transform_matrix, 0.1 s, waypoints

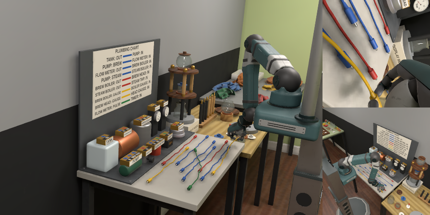R 324 -312 31, -16 -49 -86, 98 -19 -7, 3, tips 18 34 106, 18 59 108, 6 45 63. Base. Camera -194 1718 777, 43 -86 -27, -89 -46 6
matrix: 0.132 0.978 -0.161 0.324 0.852 -0.195 -0.486 -0.312 -0.507 -0.073 -0.859 0.031; gripper: 0.003; thumb: 0.018 0.034 0.106; index: 0.018 0.059 0.108; middle: 0.006 0.045 0.063
base: 0.000 0.000 0.000

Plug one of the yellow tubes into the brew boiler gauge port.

matrix: 0.383 0.921 -0.074 0.331 0.839 -0.380 -0.389 -0.310 -0.386 0.087 -0.918 0.060; gripper: 0.001; thumb: 0.018 0.043 0.101; index: 0.020 0.049 0.103
